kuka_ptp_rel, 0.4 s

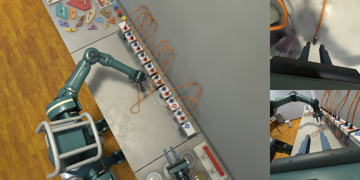R joints 95 74 -111 93 -2 66 -105, 448 -244 224, 7 99 -15, 100 -7 0, 30. L joints 98 38 -116 89 -96 76 -57, 524 257 61, 9 22 -97, -94 33 -1, 28. Torso joints 327. Base. Camera 235 -139 1429, 17 23 -96, 88 -48 4

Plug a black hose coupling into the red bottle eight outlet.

L: PTP_REL {A1 -3.27, A2 1.09, A3 0.44, A4 -2.57, A5 0.59, A6 -3.61, A7 -3.52}
